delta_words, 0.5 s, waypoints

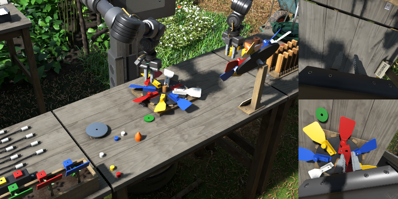R 0 998 1526, -1 100 0, -89 -1 45, 19. L 440 974 1734, 0 100 0, 61 0 -80, 32. Base. Camera 1119, 0 59 81, 100 0 0

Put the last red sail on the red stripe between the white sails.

R right 142 down 17 away 69 cw 27 tipright 1 close 19 L right 0 B500500500
